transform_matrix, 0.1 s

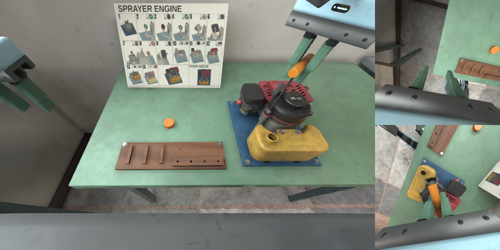R 457 -216 233, 0 0 -100, 73 68 0, 15. L 414 320 187, 0 1 -100, 0 -100 -1, 44. Base. Head 0 54. Camera 212 0 397, 58 0 -81, 0 -100 0
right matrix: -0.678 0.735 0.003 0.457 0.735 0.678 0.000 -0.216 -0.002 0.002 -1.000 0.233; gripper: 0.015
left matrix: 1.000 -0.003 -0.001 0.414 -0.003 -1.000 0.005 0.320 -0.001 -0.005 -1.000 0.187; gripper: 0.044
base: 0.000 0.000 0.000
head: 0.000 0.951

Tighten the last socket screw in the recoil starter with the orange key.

right matrix: -0.266 0.964 0.003 0.457 0.964 0.266 -0.002 -0.216 -0.002 0.002 -1.000 0.232; gripper: 0.000
